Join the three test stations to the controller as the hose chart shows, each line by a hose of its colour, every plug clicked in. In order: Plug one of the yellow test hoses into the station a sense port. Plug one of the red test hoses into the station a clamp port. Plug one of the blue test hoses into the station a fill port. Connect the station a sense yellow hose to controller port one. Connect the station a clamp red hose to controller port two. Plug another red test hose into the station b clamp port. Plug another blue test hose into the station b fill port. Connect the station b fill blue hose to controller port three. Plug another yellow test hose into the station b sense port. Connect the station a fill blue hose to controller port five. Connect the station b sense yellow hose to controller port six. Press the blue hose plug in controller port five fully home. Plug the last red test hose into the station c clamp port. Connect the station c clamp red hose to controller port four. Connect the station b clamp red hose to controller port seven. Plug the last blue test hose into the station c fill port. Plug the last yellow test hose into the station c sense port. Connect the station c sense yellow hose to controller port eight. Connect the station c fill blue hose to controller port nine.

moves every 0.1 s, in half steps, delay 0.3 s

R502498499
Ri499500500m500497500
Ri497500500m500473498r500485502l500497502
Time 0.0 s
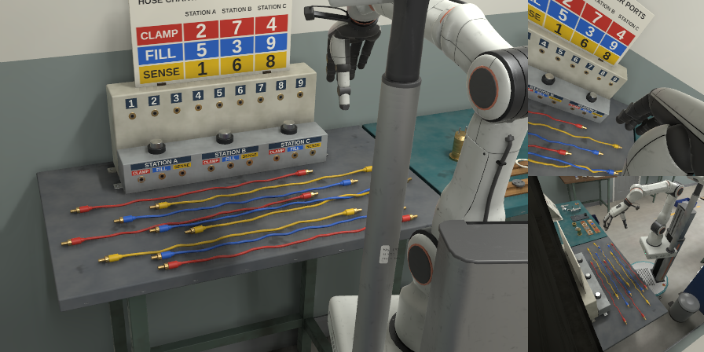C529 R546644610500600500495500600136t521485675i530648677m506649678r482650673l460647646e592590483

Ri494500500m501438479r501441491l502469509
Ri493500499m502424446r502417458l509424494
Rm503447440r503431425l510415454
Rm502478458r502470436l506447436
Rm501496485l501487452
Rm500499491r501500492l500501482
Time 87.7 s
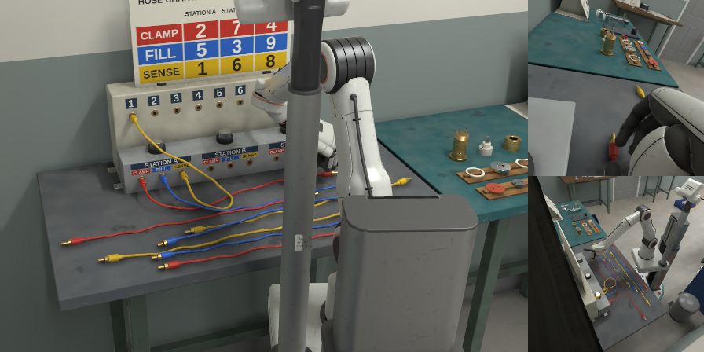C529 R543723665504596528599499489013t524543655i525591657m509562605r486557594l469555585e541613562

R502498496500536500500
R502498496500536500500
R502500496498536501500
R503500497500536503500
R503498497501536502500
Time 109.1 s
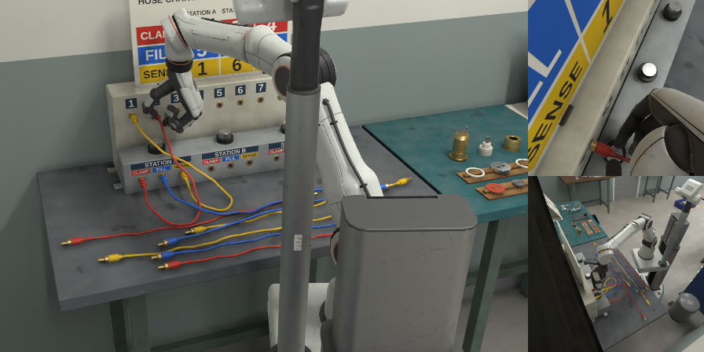C529 R436689657433574505572564527008t524546655i525588657m509562605r486557594l469556585e523619563

R564516476505530488500i500501500
R567526476502534485500
R565528477501534483500
R564528479501534483500
R564528479500536482500
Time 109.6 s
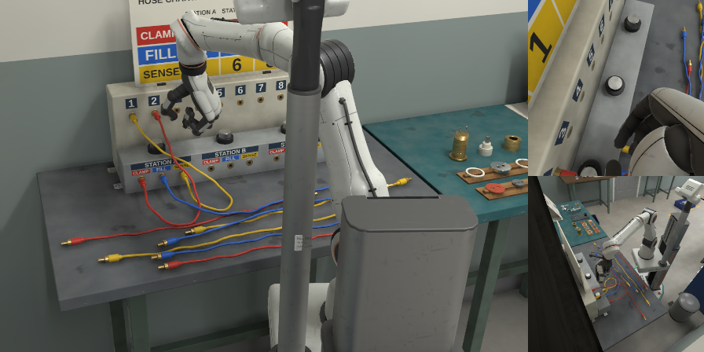C529 R451689652440578519580558515009t524545655i525588657m509562605r486557594l469556585e530612554

R565528480500536482500
R565528480500536482500
R566528482497536481500
R565528483495536483500t500499500
R565530483495536483500
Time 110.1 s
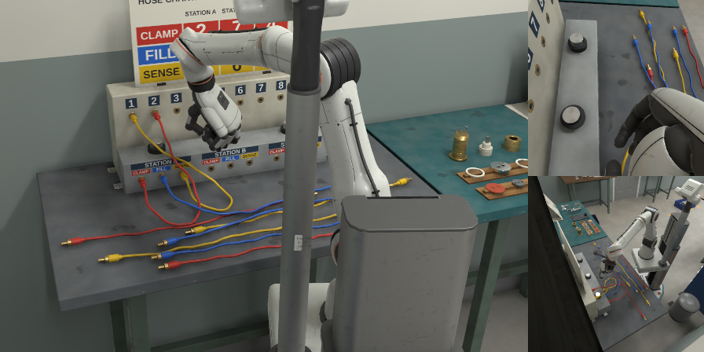C529 R469697648461585536588545489009t524545654i525589657m509562605r486557594l469556585e533610550

R565530483494536484500
R563528484494536484500
R563528484494536484500i500501500
R565530486491534484500
R568530486490534485500
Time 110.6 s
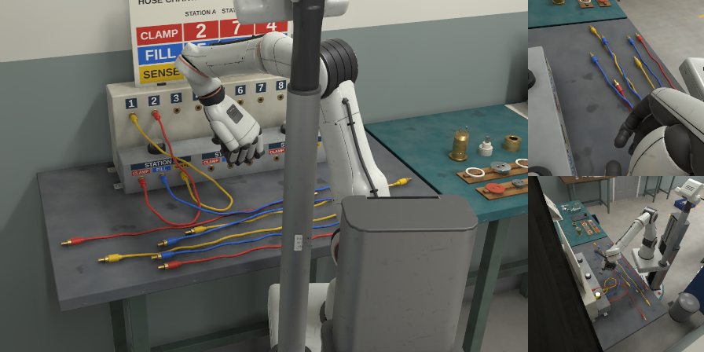C529 R487705644487590541585532458010t524544654i525589657m509562605r486557594l469556585e532611552

R565530486490536485500
R565530486490536485500t500499500
R566530487488536486500
R567528489489534488500
R567528489488534489500
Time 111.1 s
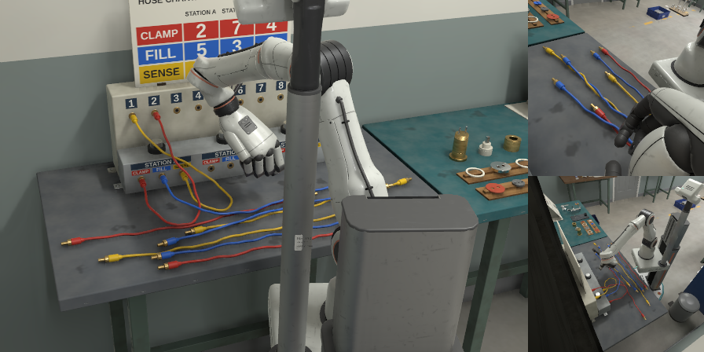C529 R506713640511593535570517431011t524544654i525590657m509562605r486557594l469556585e530614559

R565528489488532489500
R553524491491526492500
R539516493493520495500
R522506494
R509502498499504498500
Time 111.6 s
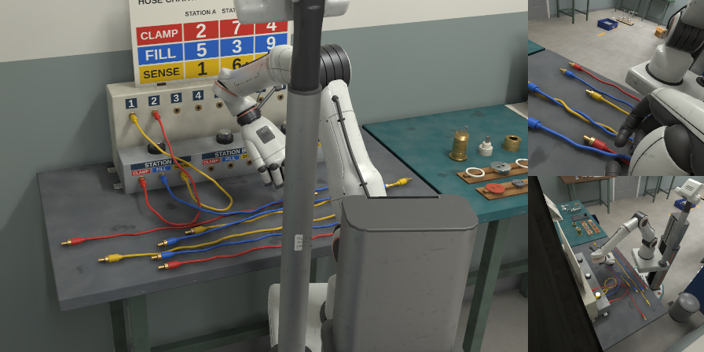C529 R524721637529594518547503412011t524543654i525590657m509562605r486557594l469556585e531619569

R502498496499500498500
hold
R502498499
R504500499t500503500i500498500
R515512490500496500500t500503499i500497498m500500499r500500499l501500499
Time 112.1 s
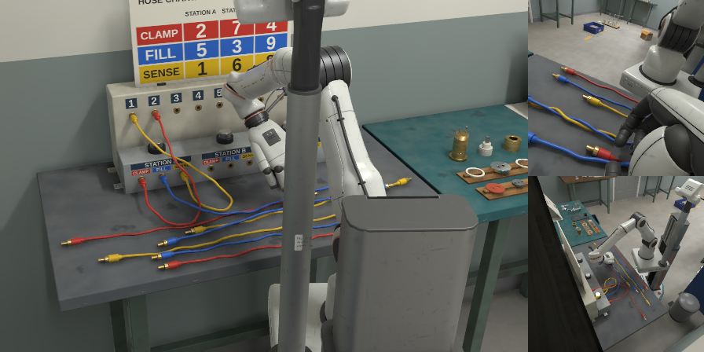C529 R528723636532594513541499409011t524543654i525590657m509562605r486557594l469556585e532621572

R525526480500492500500t500502500i500498500m499500500r500500501l501500500
R522530483501492502500i500498499r500501500l501500499
R513526491t501504498i501495498m500500497r500501497l500500497
R505518496500498500500t500503500i500497500m500500501r500501500l500499500
R503512497t500504499i500496499m501500500r500500499l501500500
R505504493t500499501i500500501m500500502r500499502l500500502
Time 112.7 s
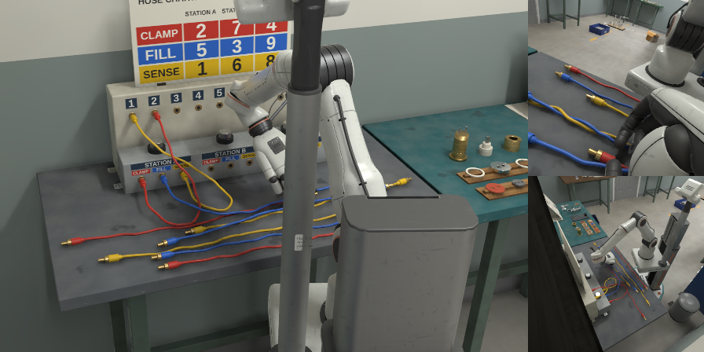C529 R531728633531594515545499411008t524546654i525588656m508562605r486557594l470556585e533619571

R506502489t500501500i500498500
R507504486t500507497i501493497m500501497r500500497l500501497
R508506488t501512496i502489495m500500495r500500496l501501496
R506510492t499499502i499502502m500500502r500500501l501500501
R503514495i499504502m500500503l500500502
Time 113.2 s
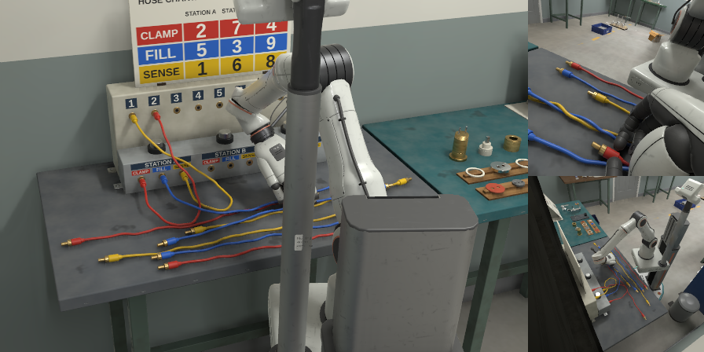C529 R532731632531594515546499411003t525548654i526584656m509561605r486557593l469555584e533619571

Rt500504499i500497499m500500502r500501501
Rt500510497i502489495m500500496r500501496l500500497
Rt501516494i503484492m500500495r500500496l501501496
Rm500500495r500500496
Rm500500496r500500496l501501497
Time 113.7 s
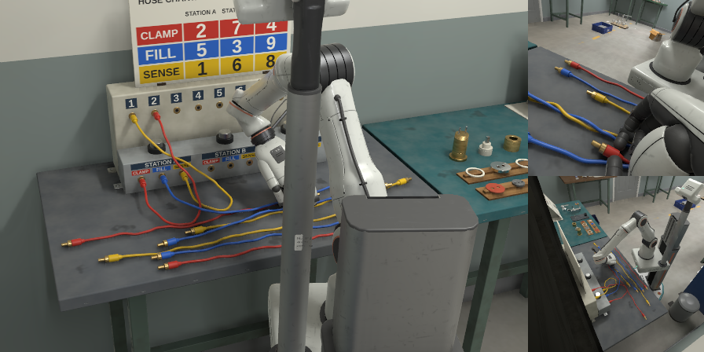C529 R533732631531594516546500411001t526550652i526583656m509561604r486557593l469556584e533619570

Rm500500496r500501496l501501497
Rm500500496r500501496l500501497
Rm500500496r499501496l500501497
Rm500500496r499501496l500501497
hold
